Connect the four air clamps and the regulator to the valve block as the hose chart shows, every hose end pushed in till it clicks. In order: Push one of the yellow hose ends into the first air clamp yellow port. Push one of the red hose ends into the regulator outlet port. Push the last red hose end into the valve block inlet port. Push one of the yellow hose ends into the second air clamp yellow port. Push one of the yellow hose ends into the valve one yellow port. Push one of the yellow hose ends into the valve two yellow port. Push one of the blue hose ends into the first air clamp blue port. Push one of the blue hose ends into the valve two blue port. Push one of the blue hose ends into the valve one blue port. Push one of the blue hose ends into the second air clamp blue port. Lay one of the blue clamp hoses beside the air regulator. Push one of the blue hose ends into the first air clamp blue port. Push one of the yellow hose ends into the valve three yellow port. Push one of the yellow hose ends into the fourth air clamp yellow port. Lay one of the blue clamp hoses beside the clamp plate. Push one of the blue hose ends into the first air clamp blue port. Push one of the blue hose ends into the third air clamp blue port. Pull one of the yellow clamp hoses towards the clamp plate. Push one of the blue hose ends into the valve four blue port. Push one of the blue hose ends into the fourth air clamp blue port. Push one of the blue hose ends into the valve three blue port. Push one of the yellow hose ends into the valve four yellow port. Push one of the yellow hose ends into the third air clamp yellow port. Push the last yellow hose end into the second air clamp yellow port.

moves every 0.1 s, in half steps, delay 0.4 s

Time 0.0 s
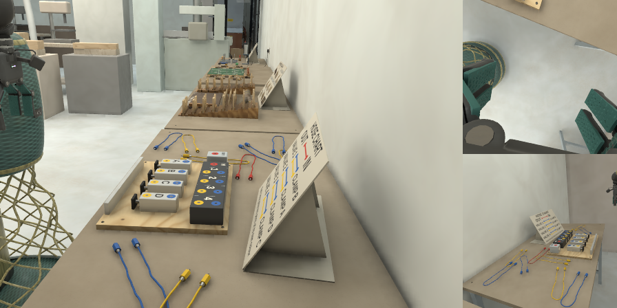C519 R385547442501600499504499400112e322423521

hold
B505500500
B517500499
B531500498
B544500497
R506502501 B552500496
R502500501 B555500495
B553500496
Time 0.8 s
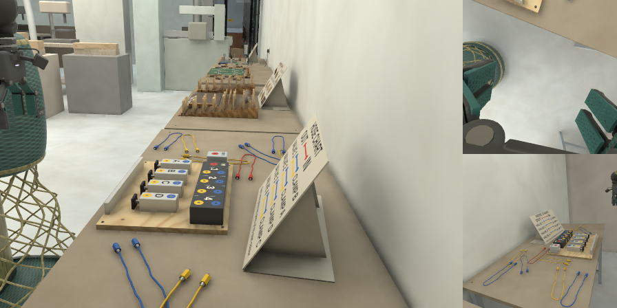C519 R389547442501600499503499400112e325423521

B546500496
B533500497
B518500499
hold
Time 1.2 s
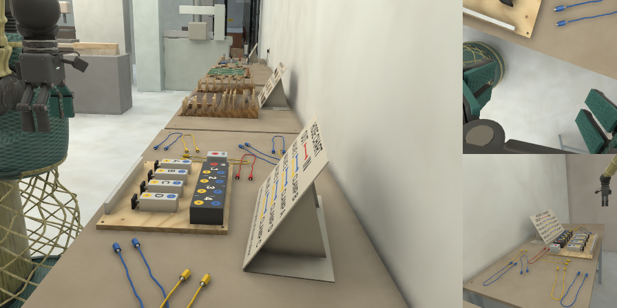C519 R410547441501600499502499400112e346423521

hold
hold
hold
hold
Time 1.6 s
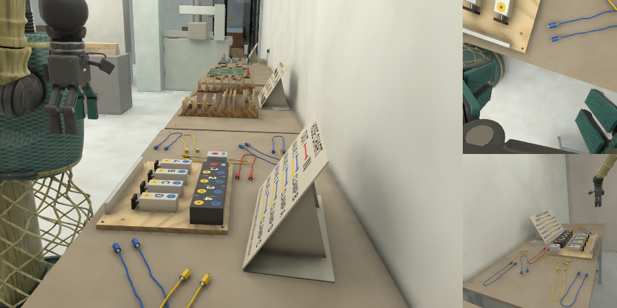C519 R421547441500600500502500400112e359423521

hold
hold
hold
hold
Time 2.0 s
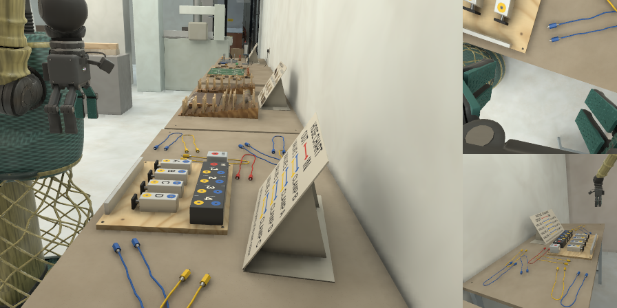C519 R422547441501600500502499400112e360423521

R501500503
R506500506
R513504513501500503500e502502497
R520506521502500504500e504502493
R527510528502500504500e507502493
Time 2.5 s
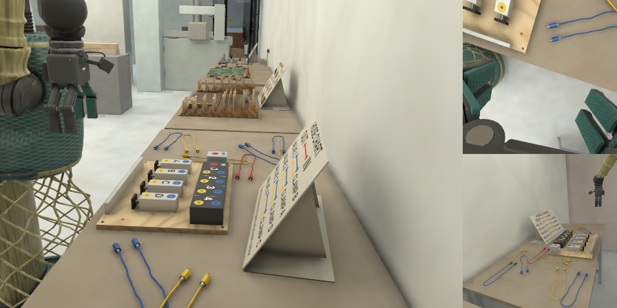C519 R421547441501600499502499400112e360423521

R535512538502500504500e511502490
R542512547503498507500e512504488
R548514555503498507500e511504486
R552516565503500507500e512506484
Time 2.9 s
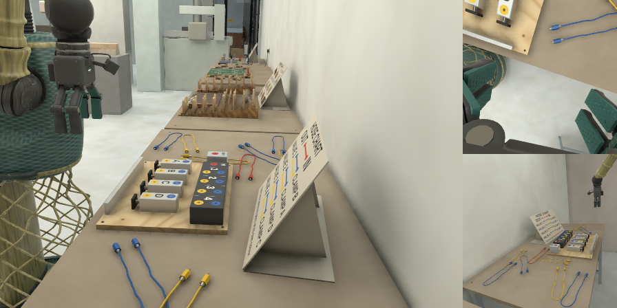C519 R424548444499600501502501400112e361424520

R554514573502500508500e513506482
R555514578502498508500e514508481
R557514587502498508500e515508479
R556512595500500507500e516508477
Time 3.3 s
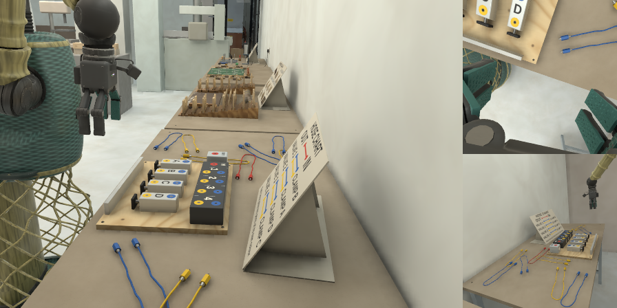C519 R433551453495600502503502400112e363424518

R557508603500500507500e516508477
R553504610500500504500e515508476
R549500615498500503500e513510475
R546496617498500503500e516510474
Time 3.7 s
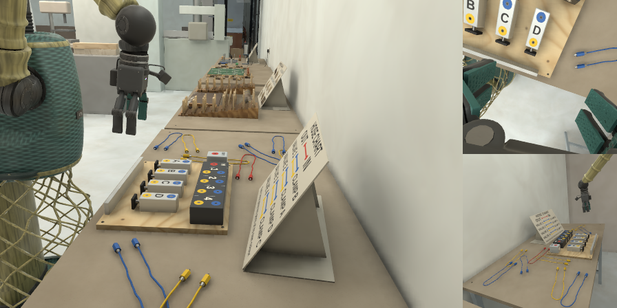C519 R446555472487599503503503400112e368426515

R542492619497500501500e517510473
R536486621498500499500e515510472
R529478621498500496500e512510472
R525472621499502495500e512512472
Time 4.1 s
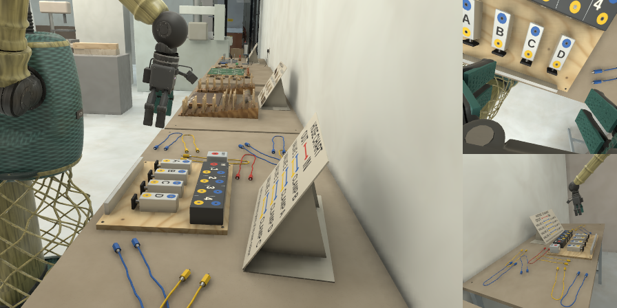C519 R458556496483599500503501400112e372428511

R520468620499504495500e512512472
R514464614498504492500e514512473
R510460610499504490500e511510474
R505454604501504491500e511510474
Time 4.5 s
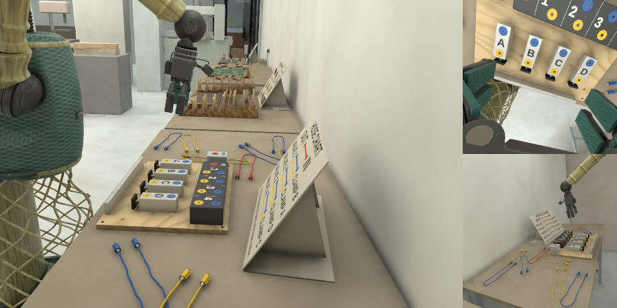C519 R465553519483599498503498400112e375430508

R500452596502504489500e510512476
R498454588502504489500e508510475
R495454581502506489500e509510477
R493452573505506489500e505508480
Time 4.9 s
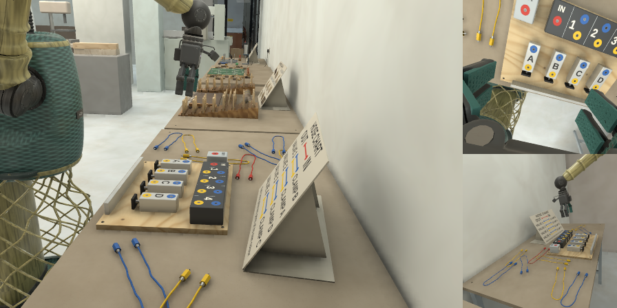C519 R468545544489599495500495400112e377432504

R492456563505506489500e504508482
R491460553505504491500e506508483
R491464546504504493500e507508485
R491470537503504495500e505506489
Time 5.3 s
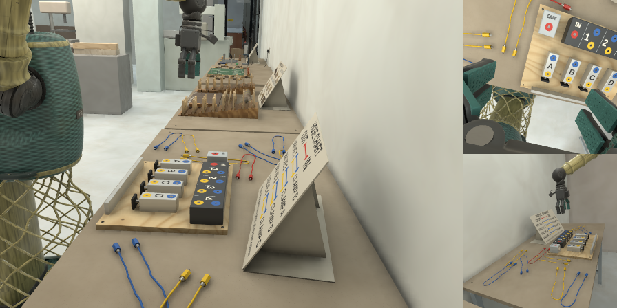C519 R468535563496600495496495400112e379433500

R492476528503502495500e504504490
R495482520502502497500e502502492
R497490512501502498500e500502496
R499496506e499502497
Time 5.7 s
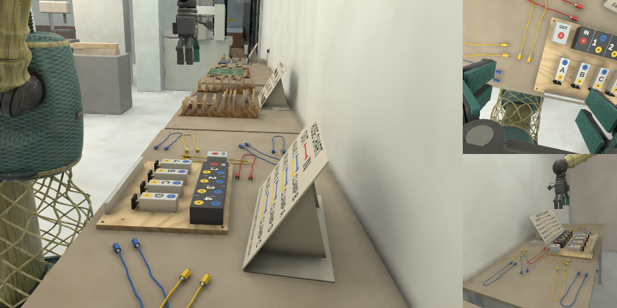C519 R466526575503600498492498400112e380435497

hold
hold
hold
R502512501500500500460
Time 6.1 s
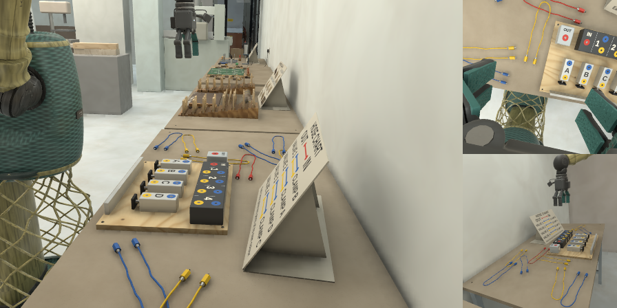C519 R465522580506600499490500401112e381435496

R502528501501500498460
R501550503501500498460
R499568502500500500460e523510505
R500580500500500500460e532512505
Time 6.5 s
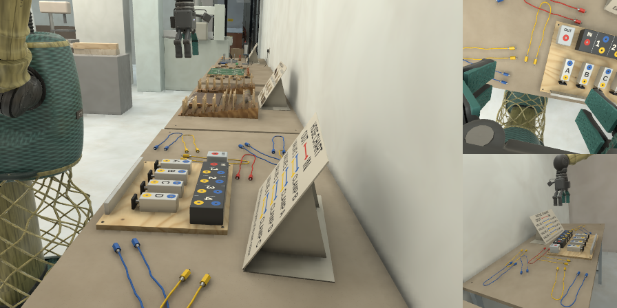C519 R465522580506600499490500401112e381435496

R502584501500500500470e531512510
R502584501e531512514
R499584502e533514515
R499584502e533514518
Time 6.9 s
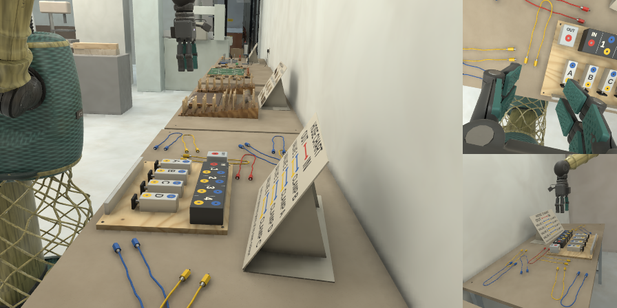C519 R465534580506600499490500401057e385437497

R501584503e537514520
R501584503
R502584501
R499584502e540520527
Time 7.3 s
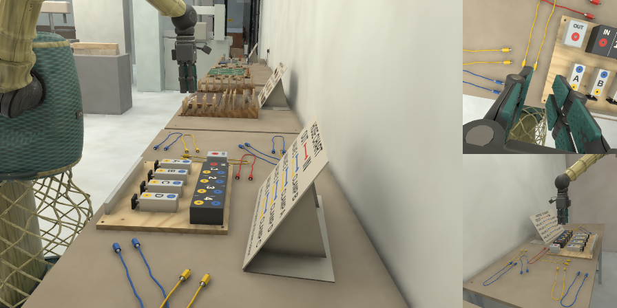C519 R465550581506600499490500401030e391439500

R499584502500500500524
R502584501
R501582503
R501580503e541526532
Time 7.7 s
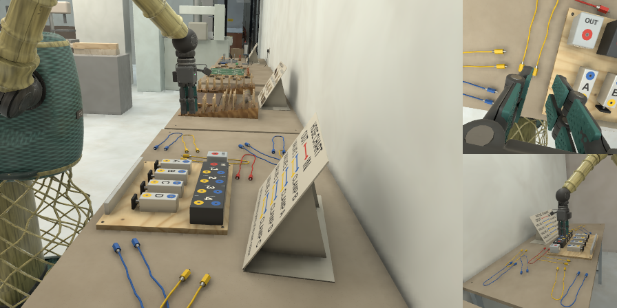C519 R465569581506600499490500401030e399442506

R502574501
R501556498501502498500
R499536502
R499514502
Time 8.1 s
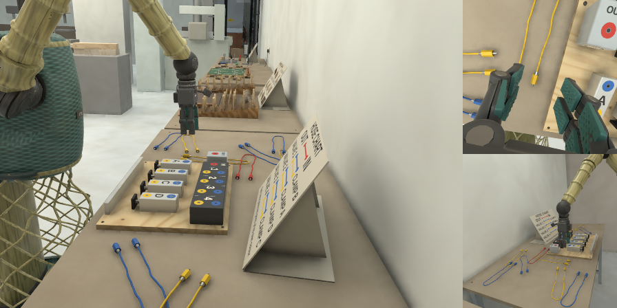C519 R466588581506600499490500401054e408447513

hold
hold
hold
R499512502500498500476
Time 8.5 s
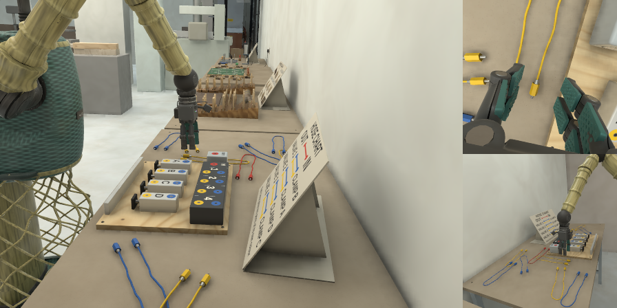C519 R466601581506600499489500401054e415452520

R499524502
R499538502
R501542503500498500500e526520518
R499536502
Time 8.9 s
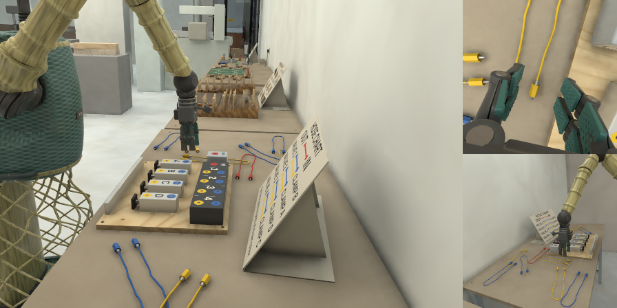C519 R466601581506600500489500401054e415452520

R500526500
R500518500
R500510500
R500506500
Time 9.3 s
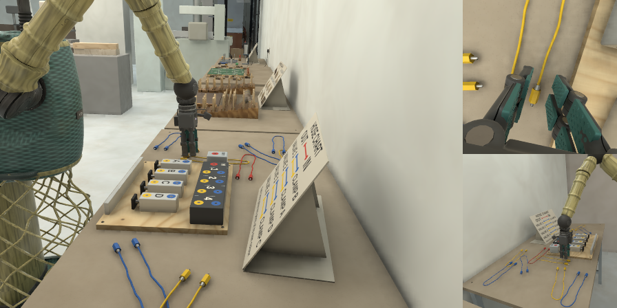C519 R466608582506600499491500400030e419455523

hold
hold
R499498502500500500478
hold
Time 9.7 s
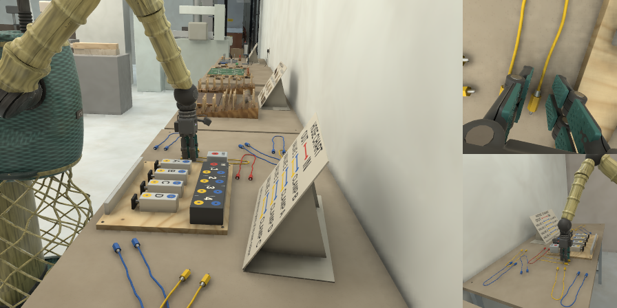C519 R466612582506600499491500400030e421457526

hold
hold
hold
hold
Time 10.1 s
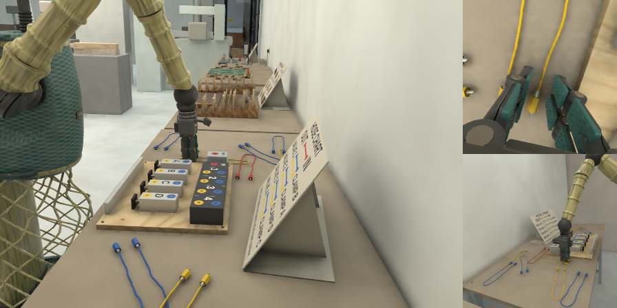C519 R466613582506600500491500400016e421457526

R500504500500500500521
hold
hold
hold
R500492500
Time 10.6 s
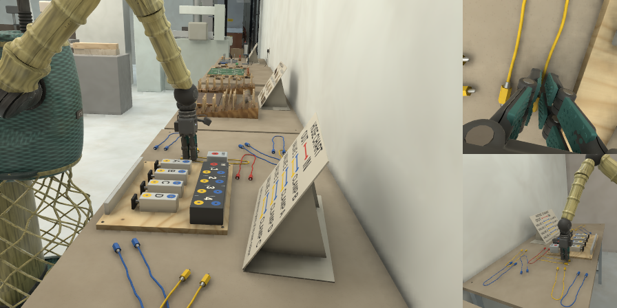C519 R466612582506600500491500400009e421457526

R500484500
R500470500
R500454500
R500450500500500500524e477482469
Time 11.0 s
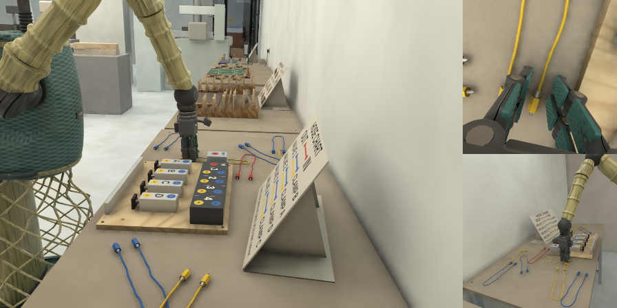C519 R466613582506600500491500400030e422457526

R499462502e482488475
R500478500e489494487
R500492500e496498495
Re501500498
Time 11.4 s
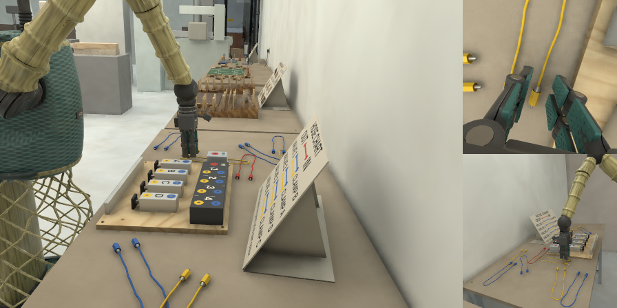C519 R466607582506600500491500400030e418454523

hold
hold
hold
hold
